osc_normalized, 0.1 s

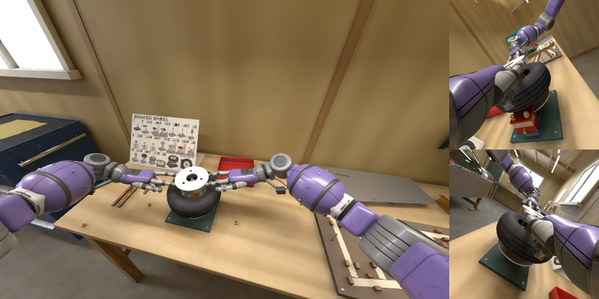R 501 -11 955, -5 44 -90, 10 90 43, 0, tips 55 104 74, 27 141 101, 5 40 64, -19 144 99. L 499 248 953, -5 -43 -90, -11 90 -43, 0, tips 55 -104 74, 24 -140 101, 6 -40 64, -18 -144 99. Base. Head 0 34. Camera 135 0 1411, 83 0 -57, 0 -100 0

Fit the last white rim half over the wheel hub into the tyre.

[0.000, 0.000, 0.000, 0.000, 0.000, 0.000, 1.00, 0.000, 0.000, 0.000, 0.000, 0.000, 0.000, 0.000, 0.000, 0.000, 0.000, 0.000, 0.000, 0.000, -0.002, -0.002, -0.003, -0.001, 0.003, 1.00, 0.000, 0.000, 0.000, 0.013, -0.001, -0.003, 0.000, 0.000, 0.000, 0.000, 0.000, 0.000, 0.000, 0.000, 0.000, 0.000, 0.000]
